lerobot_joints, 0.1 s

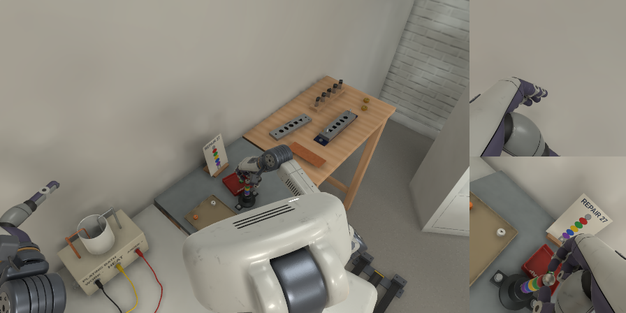R joints -13 33 35 98 47 -69 -19, 409 -559 111, -1 -1 -100, 99 -11 0, 12, tips 18 28 106, 18 67 108, 7 44 74, -10 40 66, -22 39 59. L joints 55 22 -33 129 13 -71 119, 555 24 621, 51 -86 -3, -85 -50 -16, 96, tips 15 12 123, 21 -106 124, 4 -106 125, -13 -107 122, -28 -104 102. Torso joints 900. Base. Camera 22 145 1098, 37 -58 -73, -85 -53 0
{"right_j1.pos": -13.1, "right_j2.pos": 33.1, "right_j3.pos": 35.2, "right_j4.pos": 98.4, "right_j5.pos": 46.5, "right_j6.pos": -68.7, "right_j7.pos": -18.9, "right_grip.pos": 13, "right_thumb_x.pos": 17.6, "right_thumb_y.pos": 28.1, "right_thumb_z.pos": 106.2, "right_index_x.pos": 17.5, "right_index_y.pos": 66.6, "right_index_z.pos": 108.0, "right_middle_x.pos": 6.7, "right_middle_y.pos": 43.8, "right_middle_z.pos": 73.7, "right_ring_x.pos": -9.9, "right_ring_y.pos": 40.2, "right_ring_z.pos": 66.1, "right_little_x.pos": -21.5, "right_little_y.pos": 39.1, "right_little_z.pos": 59.2, "left_j1.pos": 54.5, "left_j2.pos": 22.1, "left_j3.pos": -32.9, "left_j4.pos": 129.2, "left_j5.pos": 12.5, "left_j6.pos": -71.0, "left_j7.pos": 118.5, "left_grip.pos": 100, "left_thumb_x.pos": 15.0, "left_thumb_y.pos": 12.0, "left_thumb_z.pos": 123.1, "left_index_x.pos": 21.1, "left_index_y.pos": -105.7, "left_index_z.pos": 124.2, "left_middle_x.pos": 4.0, "left_middle_y.pos": -106.2, "left_middle_z.pos": 125.3, "left_ring_x.pos": -12.6, "left_ring_y.pos": -106.9, "left_ring_z.pos": 121.5, "left_little_x.pos": -28.2, "left_little_y.pos": -104.4, "left_little_z.pos": 102.2, "t1.pos": 900.0, "forward.pos": 0.0, "left.pos": 0.0, "turn_left.pos": 0.0}

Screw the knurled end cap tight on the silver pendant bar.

{"right_j1.pos": -10.9, "right_j2.pos": 42.0, "right_j3.pos": 32.1, "right_j4.pos": 86.4, "right_j5.pos": 69.5, "right_j6.pos": -73.8, "right_j7.pos": -50.4, "right_grip.pos": 13, "right_thumb_x.pos": 17.5, "right_thumb_y.pos": 28.0, "right_thumb_z.pos": 106.2, "right_index_x.pos": 17.6, "right_index_y.pos": 67.3, "right_index_z.pos": 108.0, "right_middle_x.pos": 6.7, "right_middle_y.pos": 43.8, "right_middle_z.pos": 73.8, "right_ring_x.pos": -10.0, "right_ring_y.pos": 40.2, "right_ring_z.pos": 66.1, "right_little_x.pos": -20.8, "right_little_y.pos": 39.2, "right_little_z.pos": 59.2, "left_j1.pos": 54.5, "left_j2.pos": 22.2, "left_j3.pos": -32.9, "left_j4.pos": 129.0, "left_j5.pos": 12.6, "left_j6.pos": -70.9, "left_j7.pos": 118.5, "left_grip.pos": 100, "left_thumb_x.pos": 15.0, "left_thumb_y.pos": 12.0, "left_thumb_z.pos": 123.1, "left_index_x.pos": 21.1, "left_index_y.pos": -105.6, "left_index_z.pos": 124.2, "left_middle_x.pos": 4.0, "left_middle_y.pos": -106.2, "left_middle_z.pos": 125.3, "left_ring_x.pos": -12.6, "left_ring_y.pos": -106.9, "left_ring_z.pos": 121.5, "left_little_x.pos": -28.2, "left_little_y.pos": -104.4, "left_little_z.pos": 102.2, "t1.pos": 899.6, "forward.pos": 0.0, "left.pos": -0.1, "turn_left.pos": 0.0}
